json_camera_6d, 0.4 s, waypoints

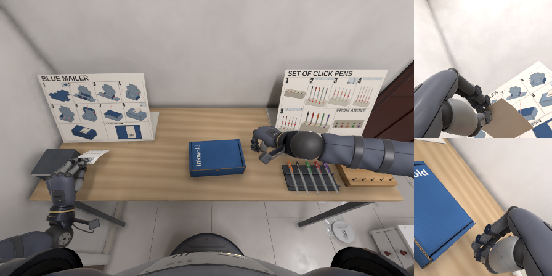R 182 37 637, -4 50 86, -41 -80 44, 0, tips 15 42 124, 24 50 126, 6 50 125, -10 42 60, -22 40 54. L -422 85 583, -2 -62 78, 0 78 62, 0, tips 15 -41 124, 24 -51 126, 6 -52 125, -10 -43 56, -22 -42 51. Base. Head 0 54. Camera 671, 0 -58 -81
{"right": {"position": [0.182, 0.037, 0.637], "rotation": [-0.911, 0.335, -0.240, -0.410, -0.798, 0.441], "gripper": 0.000, "thumb": [0.015, 0.042, 0.124], "index": [0.024, 0.050, 0.126], "middle": [0.006, 0.050, 0.125], "ring": [-0.010, 0.042, 0.060], "little": [-0.022, 0.040, 0.054]}, "left": {"position": [-0.422, 0.085, 0.583], "rotation": [1.000, -0.015, 0.014, 0.003, 0.783, 0.623], "gripper": 0.000, "thumb": [0.015, -0.041, 0.124], "index": [0.024, -0.051, 0.126], "middle": [0.006, -0.052, 0.125], "ring": [-0.010, -0.043, 0.056], "little": [-0.022, -0.042, 0.051]}, "base": [0.000, 0.000, 0.000], "head": [-0.002, 0.948]}

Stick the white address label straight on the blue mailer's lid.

{"right": {"position": [0.183, 0.037, 0.637], "rotation": [-0.911, 0.335, -0.241, -0.410, -0.798, 0.441], "gripper": 0.000, "thumb": [0.015, 0.045, 0.123], "index": [0.023, 0.049, 0.125], "middle": [0.006, 0.049, 0.125], "ring": [-0.010, 0.042, 0.060], "little": [-0.021, 0.040, 0.054]}, "left": {"position": [-0.321, 0.074, 0.590], "rotation": [1.000, -0.005, 0.006, 0.000, 0.773, 0.635], "gripper": 0.000, "thumb": [0.016, -0.053, 0.119], "index": [0.021, -0.043, 0.122], "middle": [0.006, -0.045, 0.122], "ring": [-0.010, -0.043, 0.056], "little": [-0.021, -0.042, 0.050]}, "base": [0.000, 0.000, 0.000], "head": [-0.007, 0.940]}
